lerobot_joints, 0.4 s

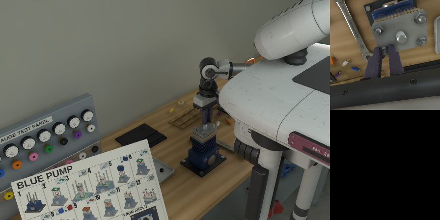R joints 92 102 -72 136 -69 93 49, 532 -109 1003, 0 0 -100, 3 100 0, 14. Torso joints 625. Base. Camera -176 713 1751, 64 -55 -54, -67 -74 -3
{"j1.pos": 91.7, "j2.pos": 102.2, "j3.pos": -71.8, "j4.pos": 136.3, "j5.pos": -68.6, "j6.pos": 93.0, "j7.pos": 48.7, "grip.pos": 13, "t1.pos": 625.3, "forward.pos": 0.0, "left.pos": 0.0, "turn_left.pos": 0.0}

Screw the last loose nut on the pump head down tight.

{"j1.pos": 94.0, "j2.pos": 109.0, "j3.pos": -74.1, "j4.pos": 136.3, "j5.pos": -65.7, "j6.pos": 86.5, "j7.pos": 88.0, "grip.pos": 8, "t1.pos": 624.9, "forward.pos": 0.0, "left.pos": 0.0, "turn_left.pos": 0.0}
